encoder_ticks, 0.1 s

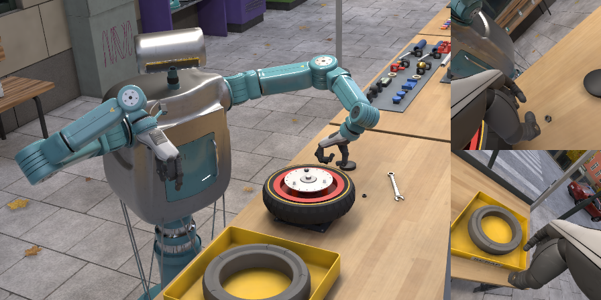R joints 120 64 -70 127 86 -98 61, 447 -259 272, 0 0 -100, 100 -1 0, 32, tips 16 15 124, 15 79 126, 6 44 74. L joints 115 59 -113 89 127 -102 -127, 422 354 68, 0 0 -100, 90 43 0, 12, tips 18 -28 107, 18 -66 108, 6 -43 74. Torso joints 225. Base. Camera 1645 -962 1020, -72 53 -44, 62 78 -8
3417,2778,1255,3488,3023,935,2743,32,16,15,124,15,79,126,6,44,74,3353,2721,767,3056,3488,888,604,12,18,-28,107,18,-66,108,6,-43,74,225,0,0,2048

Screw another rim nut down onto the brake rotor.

3417,2778,1255,3489,3023,935,2744,31,16,15,124,15,79,126,6,44,74,3306,2720,764,3046,3460,923,580,12,18,-28,107,18,-66,108,6,-43,74,225,0,0,2048
